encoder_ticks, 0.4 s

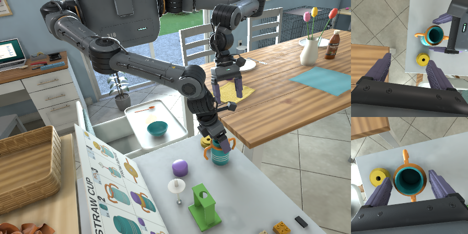R joints 75 -14 -96 37 -61 6 -128, 548 156 95, 0 34 -94, 100 -2 -1, 84. L joints 76 57 -80 121 -83 -22 -35, 464 251 212, 31 -3 -95, -10 -100 0, 80. Torso joints 482. Camera 1080 -197 651, -78 28 -56, 40 91 -10
2896,1892,955,2467,1353,2112,586,84,2911,2691,1143,3419,1108,1793,1654,80,482

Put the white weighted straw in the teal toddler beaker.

2928,1965,1009,2598,1309,2043,695,44,2911,2691,1143,3419,1108,1793,1654,80,482
